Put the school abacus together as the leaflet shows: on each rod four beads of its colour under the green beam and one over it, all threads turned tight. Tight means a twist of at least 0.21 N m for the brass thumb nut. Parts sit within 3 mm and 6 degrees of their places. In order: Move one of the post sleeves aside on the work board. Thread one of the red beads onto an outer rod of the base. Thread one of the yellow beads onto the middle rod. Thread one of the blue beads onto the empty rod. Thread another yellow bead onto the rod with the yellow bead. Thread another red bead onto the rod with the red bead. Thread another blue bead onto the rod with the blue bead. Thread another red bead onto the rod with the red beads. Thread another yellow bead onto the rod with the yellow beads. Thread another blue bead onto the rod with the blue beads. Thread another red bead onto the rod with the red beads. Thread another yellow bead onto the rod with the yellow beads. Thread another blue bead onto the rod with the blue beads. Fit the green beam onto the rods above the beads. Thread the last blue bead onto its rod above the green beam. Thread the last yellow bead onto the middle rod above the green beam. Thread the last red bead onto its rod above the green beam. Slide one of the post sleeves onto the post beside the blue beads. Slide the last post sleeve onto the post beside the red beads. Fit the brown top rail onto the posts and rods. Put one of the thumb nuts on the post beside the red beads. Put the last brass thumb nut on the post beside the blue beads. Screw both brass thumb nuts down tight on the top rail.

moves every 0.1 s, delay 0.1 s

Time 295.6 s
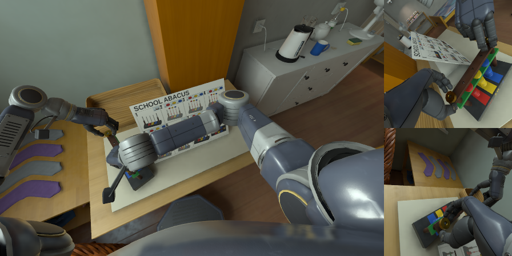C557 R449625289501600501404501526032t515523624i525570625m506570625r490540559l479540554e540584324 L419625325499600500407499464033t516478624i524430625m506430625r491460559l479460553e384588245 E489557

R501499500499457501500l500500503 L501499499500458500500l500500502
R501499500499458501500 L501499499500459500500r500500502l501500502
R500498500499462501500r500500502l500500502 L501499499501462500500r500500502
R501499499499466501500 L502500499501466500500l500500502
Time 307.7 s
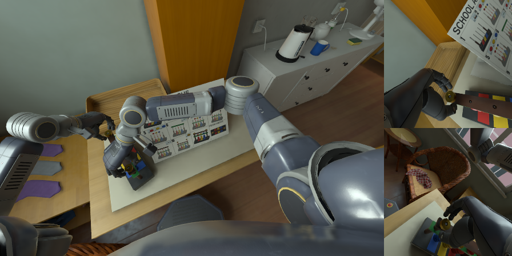C557 R449625289500600500425500434034t515522625i524571626m506571625r490540566l478540559e542575328 L419625325500600500478500402034t515477624i523429625m506429625r491460564l479461558e388595229 E489557

hold
Rt500506500i500493499m501494500 L501500499500501500500t500494500i500507500m500506500
R501500499500501500500m501490500 L501500499500502500500t500497500i500504500m500503500
R501500499500504500500i500494500m500495500 L501500499500504500500t500493499i500504499m500503499r500499499
R502501499500509500500t500505500i500495500m500499500 L501500500500508500500t500496500i500505500m500504500r500499501
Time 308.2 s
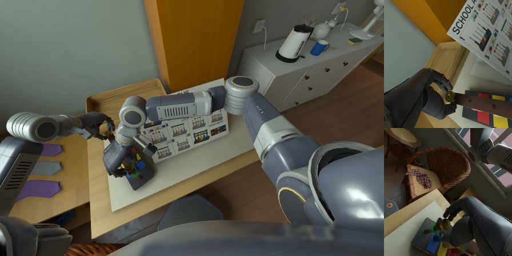C557 R449625289500600500425500434024t515526625i524566625m507566625r490540566l479540559e541575327 L419625325500600500478500403026t515474624i523433626m506432625r491460566l478461559e387595229 E489557

R502501500501516500500t500501499i500498500m500499499 L501500500500515500500t499500500
R502500500501526500500t501508498i499498499m500494498 L501500500500526500500t499502500i500501500
R501500500500534500500t501515496i499494498m499490497r500500497l500500498 L501500499500534500500t500497499i500502499m501500500
R501500500500537500500t502521494i498490497m499486495 L501499499500537500500t501488497i499506498m500503498r499500498l501500499
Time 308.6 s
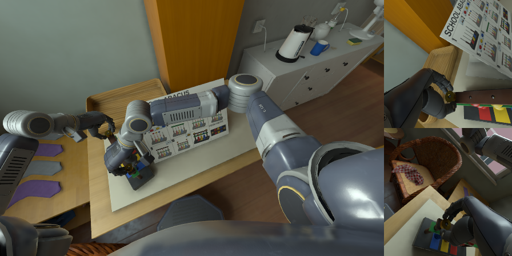C557 R449625289500600501411500454022t515528624i524564626m507566626r490540566l479540559e544573329 L419625325500600500455500411023t515474624i524436626m506435625r491459566l478461559e386593231 E489557

R502500500500538500500m499487495r500500497l500500497 L502499499500538500500t501481495i499509497m500507497r499500497l501500497
R502500500500539500500t501518494r500500497 L501499499501539500500t500486497i499508498
R501500500500543500500t501518494r500500497l501501498 L501499500501542500500i499507498m500506498r500500497e497486535
R501500501500546500500t501519494i499490497m500486495r500500497l501501498 L502499500500545501500r500500497l501500498
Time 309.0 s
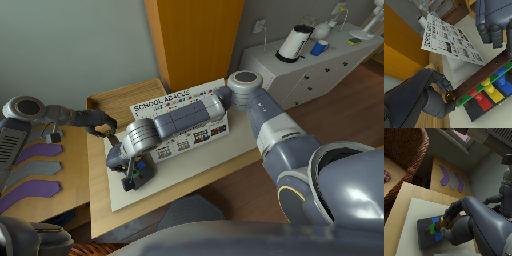C557 R449625289500600500400500502019t516530624i524564625m506565626r491540563l479540556e543573329 L419625325500600500418500443020t516471624i524437625m506435625r490459564l479460557e385590241 E489557

R502499501500547500500r500500497l500501498 L502499500500547501500t500486496m500507498l501500498
R502499500501544500500t500517494i499491497m500488495l500500498 L502499500500544500500t500483495i499508498m499507497r500500497l500500498e505483542
R502500500501537500500t499513496i499493498m499490496r499501498l500500498 L502499500500537500500t500481494i499509497m499508497l500500498
R502499500500527500500t499514496l500500498e475503487 L502499499500526500500t500480494i498510497r500499497l500500498
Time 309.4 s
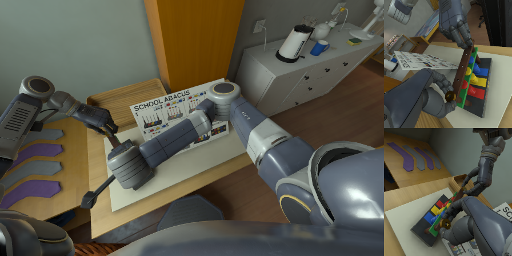C557 R449625289500600500428500570019t516529624i524563625m507564626r491540559l479541553e528578323 L419625325500600500401500515020t516471624i524437625m506436625r490460561l479460555e386583258 E489557

R503499500500513499500i498495499r500501498l500501498 L502499499500513500500i498510497m500508497r500499497l500499498
Rt500516495i498494498r500501499
Rt500518495i498493498m499489496r500501499l500501499
R503499500500500500500t500520493i499491497m499488495r500502499 Lr500499499l500499499
